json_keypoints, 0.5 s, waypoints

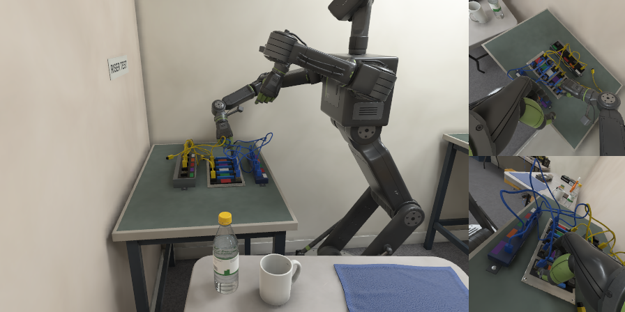R 485 -185 58, -21 8 -97, -4 99 9, 16, tips 15 25 124, 15 69 125, 7 43 71, -10 40 63, -22 40 56. L 370 -156 306, 34 -64 -69, -34 -76 55, 16, tips 15 -25 124, 15 -68 125, 6 -43 74, -10 -40 66, -22 -40 59. Base. Camera 521 1203 553, -3 -94 -35, -100 4 -1
{"right": {"points": [510.4, -195.1, 174.7, 485.4, -203.4, 56.2, 483.9, -167.2, 59.6], "thumb": [15.1, 24.9, 124.4], "index": [15.2, 69.5, 125.3], "middle": [6.6, 43.1, 71.2], "ring": [-10.2, 40.2, 63.4], "little": [-21.8, 39.9, 56.3]}, "left": {"points": [329.4, -78.6, 388.8, 363.6, -169.4, 316.0, 375.8, -142.2, 296.6], "thumb": [15.0, -25.0, 124.1], "index": [15.0, -68.0, 124.9], "middle": [6.4, -43.1, 74.0], "ring": [-9.8, -39.8, 66.4], "little": [-21.6, -39.5, 59.4]}, "base": [0.0, 0.0, 0.000]}

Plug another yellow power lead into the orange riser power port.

{"right": {"points": [513.1, -194.9, 208.1, 488.0, -202.8, 89.7, 486.6, -167.4, 93.0], "thumb": [15.1, 25.4, 124.5], "index": [15.3, 69.1, 125.4], "middle": [6.6, 43.3, 74.1], "ring": [-10.2, 40.2, 65.3], "little": [-21.6, 39.7, 58.0]}, "left": {"points": [329.3, -78.5, 388.9, 363.4, -169.5, 316.2, 375.8, -142.0, 296.5], "thumb": [15.0, -25.4, 124.2], "index": [14.8, -68.2, 125.2], "middle": [6.3, -42.9, 73.3], "little": [-21.5, -39.5, 59.5]}, "base": [-0.3, 0.1, 0.000]}
